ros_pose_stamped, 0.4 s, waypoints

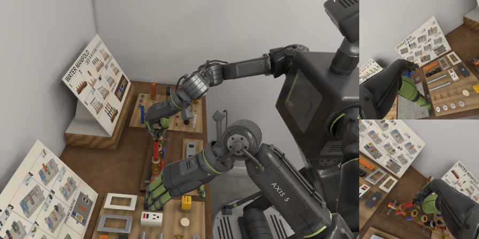R 562 13 1033, 1 -1 -100, 99 -13 1, 0, tips 15 42 124, 24 48 125, 6 48 124, -10 41 58, -22 41 52. L 520 299 1112, 0 0 -100, -100 0 0, 96, tips 15 12 123, 21 -106 124, 4 -106 125, -13 -107 122, -28 -104 102. Base. Camera 584 650 1635, -11 -76 -64, -99 8 8
right_pose: {position: {x: 0.5624, y: 0.0134, z: 1.0330}, orientation: {x: 0.752, y: 0.660, z: 0.001, w: 0.005}}
right_gripper: {position: 0.0000}
right_thumb: {thumb_x: 0.0146, thumb_y: 0.0418, thumb_z: 0.1237}
right_index: {index_x: 0.0239, index_y: 0.0479, index_z: 0.1248}
right_middle: {middle_x: 0.0056, middle_y: 0.0485, middle_z: 0.1245}
right_ring: {ring_x: -0.0097, ring_y: 0.0410, ring_z: 0.0577}
right_little: {little_x: -0.0216, little_y: 0.0408, little_z: 0.0523}
left_pose: {position: {x: 0.5195, y: 0.2991, z: 1.1124}, orientation: {x: 0.707, y: -0.707, z: -0.001, w: 0.001}}
left_gripper: {position: 0.0960}
left_thumb: {thumb_x: 0.0150, thumb_y: 0.0120, thumb_z: 0.1231}
left_index: {index_x: 0.0211, index_y: -0.1056, index_z: 0.1242}
left_middle: {middle_x: 0.0040, middle_y: -0.1062, middle_z: 0.1253}
left_ring: {ring_x: -0.0126, ring_y: -0.1069, ring_z: 0.1215}
left_little: {little_x: -0.0281, little_y: -0.1044, little_z: 0.1022}
base: {forward: 0.0000, left: 0.0000, turn_left: 0.000}

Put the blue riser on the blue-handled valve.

right_pose: {position: {x: 0.5621, y: 0.0131, z: 1.0367}, orientation: {x: 0.751, y: 0.660, z: 0.000, w: 0.006}}
right_thumb: {thumb_x: 0.0169, thumb_y: 0.0562, thumb_z: 0.1178}
right_index: {index_x: 0.0217, index_y: 0.0428, index_z: 0.1222}
right_middle: {middle_x: 0.0058, middle_y: 0.0437, middle_z: 0.1215}
right_ring: {ring_x: -0.0097, ring_y: 0.0423, ring_z: 0.0574}
right_little: {little_x: -0.0213, little_y: 0.0410, little_z: 0.0518}
left_pose: {position: {x: 0.5191, y: 0.2994, z: 1.1124}, orientation: {x: 0.707, y: -0.707, z: -0.001, w: 0.000}}
